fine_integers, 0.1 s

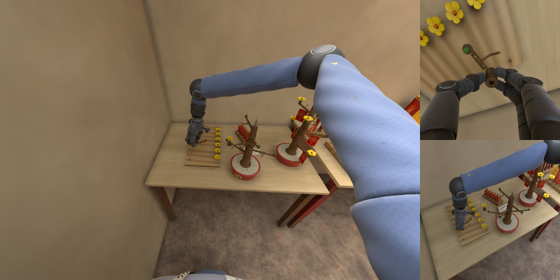R 796 135 126, 9 15 -98, -86 51 0, 15, tips 0 -19 176, 15 18 178, -15 19 178. Base. Head 3 41. Camera 142 3 719, 75 4 -66, 5 -100 0
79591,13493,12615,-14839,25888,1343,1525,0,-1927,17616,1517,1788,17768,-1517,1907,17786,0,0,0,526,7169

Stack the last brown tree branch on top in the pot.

78260,9466,17297,-15209,26009,1168,12,0,-547,17116,1517,787,17367,-1517,708,17387,4,7,2,524,7169
